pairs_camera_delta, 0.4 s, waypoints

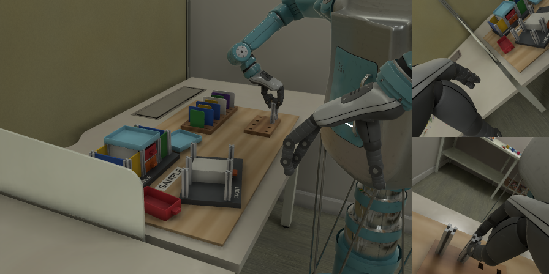R 241 -112 1353, 18 82 55, 83 17 -53, 2, tips 15 34 124, 17 58 125, 7 43 73. L 179 49 534, -1 92 40, 91 17 -37, 96, tips 15 12 123, 21 -106 124, 4 -106 125. Base. Camera 1278, 2 -92 -40

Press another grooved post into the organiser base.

R: position x=+0 y=+0 z=+0 grip=-2 thumb thumb_x=+4 thumb_y=+33 thumb_z=-16 index index_x=+6 index_y=-31 index_z=-17 middle middle_x=+0 middle_y=+0 middle_z=-5 | base forward=+0 left=+0 turn_left=+0.0
